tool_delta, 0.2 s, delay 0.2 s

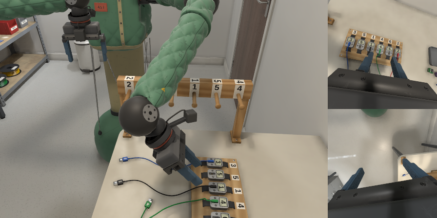R -273 382 826, 0 100 0, 100 0 4, 110. L 77 495 408, 64 77 -9, -8 -5 -100, 50. Camera 1419, 0 60 80, 100 1 0

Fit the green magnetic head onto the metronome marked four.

done
